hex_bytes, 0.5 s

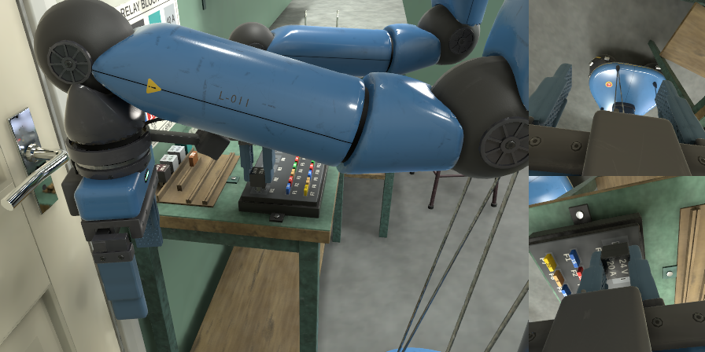R -28 415 715, 0 100 0, -98 0 21, 27. L -140 315 359, 0 100 0, -5 0 100, 94. Base. Camera 1303, -2 51 86, 100 4 0

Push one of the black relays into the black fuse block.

8007FE8A9800800800FD7800800800800800800000800800800
